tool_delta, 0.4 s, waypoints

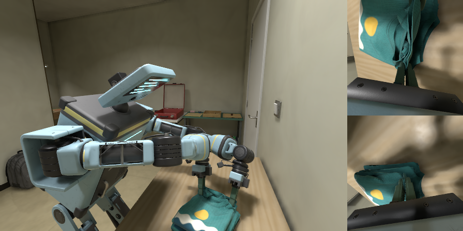R 118 499 663, -6 92 -38, 56 35 76, 6. L 234 500 592, -34 86 -39, 50 52 70, 5. Base. Camera 1346, 0 20 98, 100 2 0

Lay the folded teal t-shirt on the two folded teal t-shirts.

R499505496497500500514 L500504494500500500515 B500500500
